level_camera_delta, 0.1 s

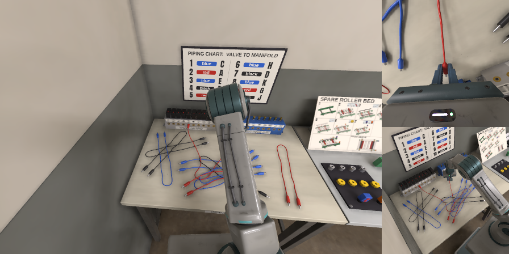R 235 668 647, 10 98 17, -85 0 53, 12. Base. Camera 706, 0 66 75, 100 0 0

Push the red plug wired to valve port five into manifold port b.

R513460512499474501488 B500500500
